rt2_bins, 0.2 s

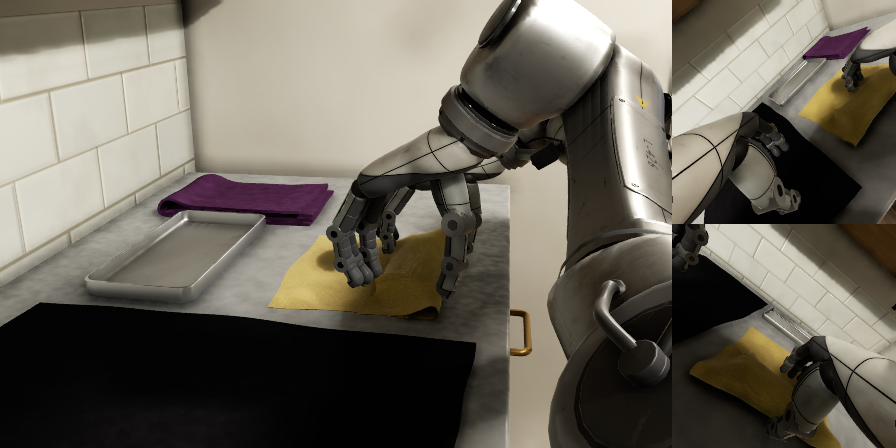R 520 -222 38, 19 0 -98, 98 2 19, 67, tips 12 9 134, 24 93 135, 7 93 136, -11 93 131. L 505 8 101, 0 0 -100, -97 25 0, 59, tips 12 -13 134, 25 -88 136, 7 -89 135, -11 -90 131. Base. Camera 415 616 354, 24 -92 -32, -97 -24 -2

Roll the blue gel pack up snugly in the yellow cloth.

0 128 128 122 128 125 128 133 129 133 128 128 123 128 128 122 127 128 122 128 128 128 128 128 128 128 109 128 128 128 128 128 128 128 128 128 128 128 128 128 128 128
